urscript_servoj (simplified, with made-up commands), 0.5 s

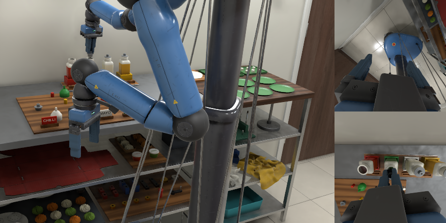R joints 31 53 46 0 -89 0, 650 -564 175, 15 -9 -99, -52 -86 0, 11. L joints 0 -33 145 0 -112 0, 222 216 114, 0 0 -100, 0 -100 0, 94. Torso joints 753. Base. Camera -330 1157 673, 29 -88 -38, -94 -34 7
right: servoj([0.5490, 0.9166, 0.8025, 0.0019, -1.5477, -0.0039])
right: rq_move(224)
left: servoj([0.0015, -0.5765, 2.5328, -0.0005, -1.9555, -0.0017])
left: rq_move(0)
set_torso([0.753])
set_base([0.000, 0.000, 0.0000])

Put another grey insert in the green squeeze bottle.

right: servoj([0.5492, 0.9171, 0.7780, 0.0020, -1.5242, -0.0041])
right: rq_move(255)
set_base([0.000, 0.000, 0.0005])
